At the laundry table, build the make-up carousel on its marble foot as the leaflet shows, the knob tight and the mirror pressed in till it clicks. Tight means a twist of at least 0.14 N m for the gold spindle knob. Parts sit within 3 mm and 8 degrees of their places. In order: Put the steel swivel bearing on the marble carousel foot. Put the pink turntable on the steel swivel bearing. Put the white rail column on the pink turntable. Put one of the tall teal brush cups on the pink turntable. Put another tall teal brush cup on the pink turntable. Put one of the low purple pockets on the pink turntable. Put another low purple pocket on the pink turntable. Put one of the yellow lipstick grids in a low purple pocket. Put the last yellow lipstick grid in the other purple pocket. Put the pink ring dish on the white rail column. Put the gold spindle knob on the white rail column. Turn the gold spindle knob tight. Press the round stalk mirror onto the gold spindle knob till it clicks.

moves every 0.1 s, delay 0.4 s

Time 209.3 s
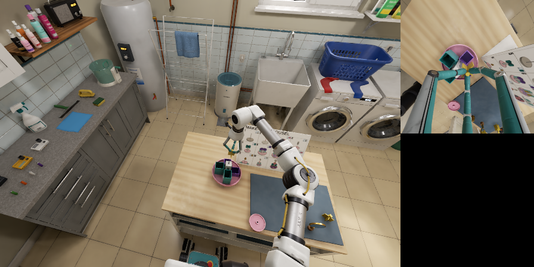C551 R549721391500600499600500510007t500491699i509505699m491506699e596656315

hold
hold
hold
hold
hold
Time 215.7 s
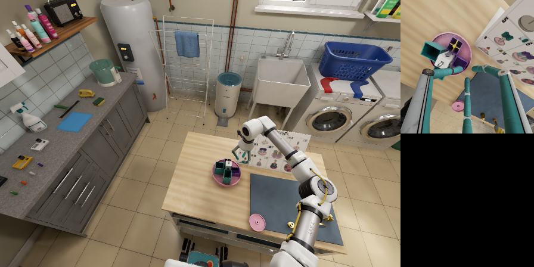C551 R566727380502600502599498484027t500480700i518510700m483510700e613660304

R560511462500520500500
R560511462500520500500
R560511461500520500500
R560511461500521500500
R560511461500521500500
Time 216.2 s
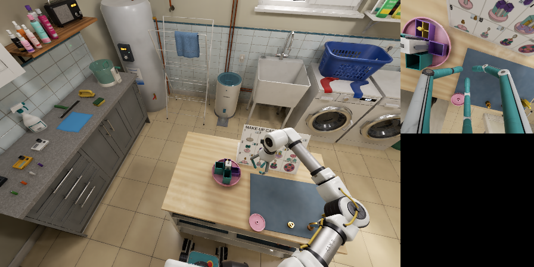C551 R591731365501600501590499457028t500480700i518510700m482510700e630662285

R560511461499521500500
R560510462500520500500
R560511462500520500500
R560511462500520500500
R560511462500520500500
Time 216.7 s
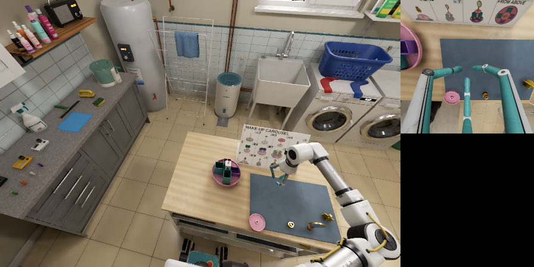C551 R615736350501600501574500433028t500480700i518510700m482510700e640664264

R560510462500521500500
R561510462500521500500
R560511461500521500500
R560512461500520500500
R560513461500520500500
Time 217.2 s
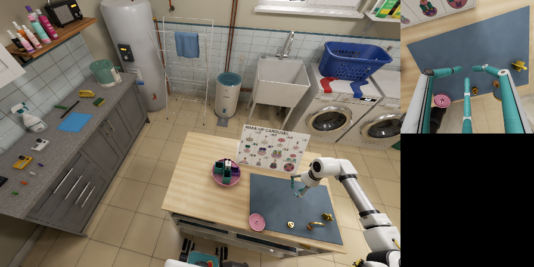C551 R642741334500600500550500414028t500480700i518510700m482510700e645663243

R559513462500520500500
R558514463500519499500
R550515468500517499500
R539515475500513499500
R524513483500509499500
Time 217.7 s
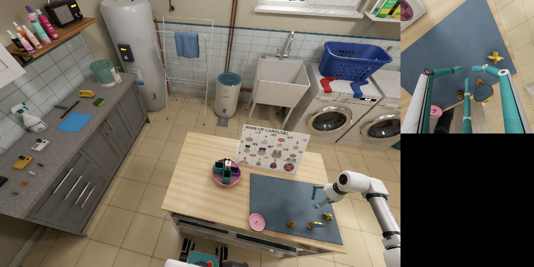C551 R664746320500600500526500404028t500480700i518510700m482510700e645662233

hold
hold
R500499498
hold
hold
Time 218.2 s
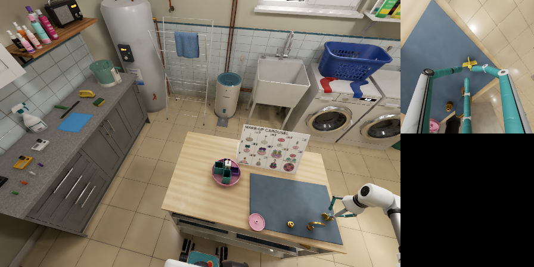C551 R683752309500600500504500400028t500480700i518510700m482510700e645662229

R499508500
R499517501500499500500
R499523501e501505513
R499520501t500503500i497499500m503498500
R498513500500500500500t500509500i492496500m508496500
R498506499t500503499i496498499m504498499
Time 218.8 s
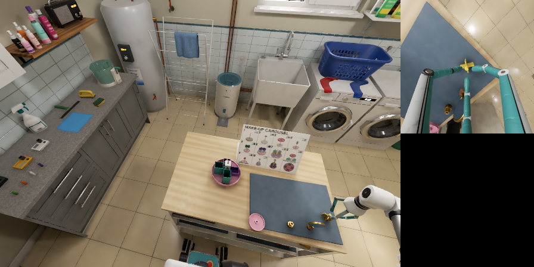C551 R685754308500600500503500400028t500480700i518510700m482510700e645662228

Rt500507498i491495497m509495497
Rt500503500i497498500m503498500
Rt500502500i498499500m502499500
Rt500504499i495497498m506497498
Rt500505497i492495496m508495496
